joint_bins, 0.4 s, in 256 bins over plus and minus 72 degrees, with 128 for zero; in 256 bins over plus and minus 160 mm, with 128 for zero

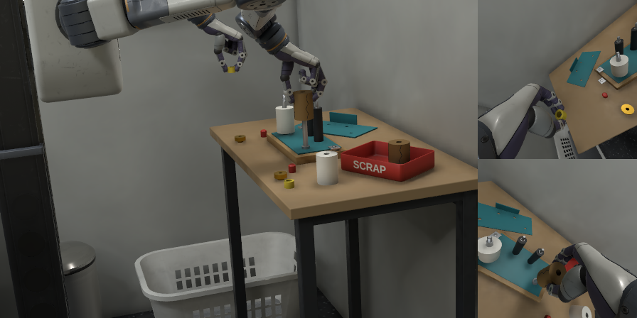R joints 101 27 -112 111 -126 70 -86, 546 -52 152, 0 0 -100, 100 1 0, 37, tips 15 20 124, 24 71 126, 6 71 125, -10 40 59, -21 39 54. L joints 114 81 -121 132 56 -61 60, 461 317 178, 0 0 -100, -100 -1 0, 14, tips 13 -31 124, 24 -60 125, 6 -60 125, -10 -43 56, -22 -41 51. Torso joints 697. Base. Camera -4 -1795 540, 21 94 -28, 97 -24 -8

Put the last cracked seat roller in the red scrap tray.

134 134 131 126 136 127 117 58 128 128 128 128 128 128 128 128 128 128 129 127 128 128 127 121 98 132 123 123 124 155 0 128 128 128 128 128 128 128 128 128 128 128 128 128 128 128 130 128 128 128
